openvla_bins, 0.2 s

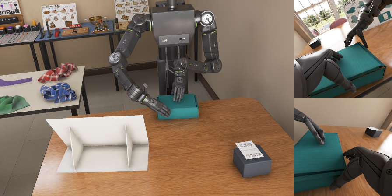R 83 70 1680, 34 53 78, 84 19 -50, 81, tips 12 -10 103, 20 88 105, 3 90 105, -11 91 102, -23 86 87. L 157 -12 1759, -25 90 36, -9 -39 92, 81, tips 12 10 103, 18 -89 104, 4 -91 105, -11 -93 102, -23 -87 86. Base. Camera 1666, -8 -88 -47

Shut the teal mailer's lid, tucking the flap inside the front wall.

128 128 128 128 128 128 255 128 128 128 128 128 128 128 128 128 128 128 128 128 128 128 129 131 131 131 130 123 255 128 129 128 128 128 128 128 128 128 128 129 127 128 128 128 128 128 128
